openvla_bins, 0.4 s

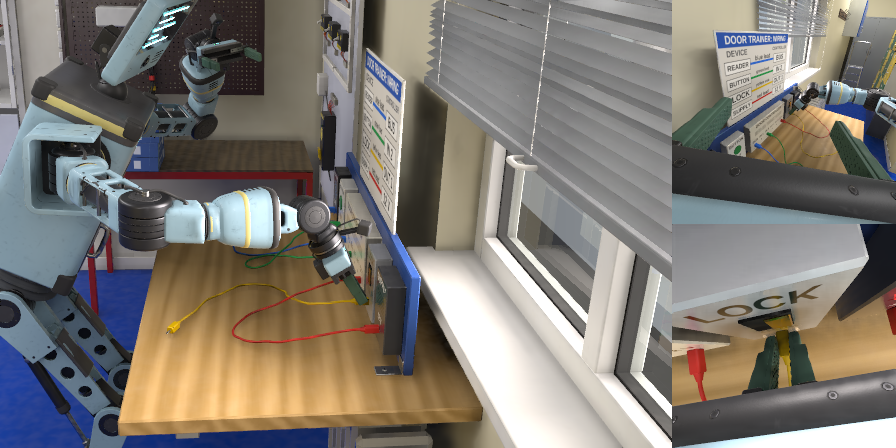R 49 146 1608, 49 79 36, 12 34 -93, 13. L -252 -416 2020, 57 37 -74, -82 30 -48, 110. Base. Camera 764, 4 -94 -35

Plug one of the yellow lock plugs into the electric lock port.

122 128 127 128 127 127 56 128 128 128 128 128 128 255 128 128 128
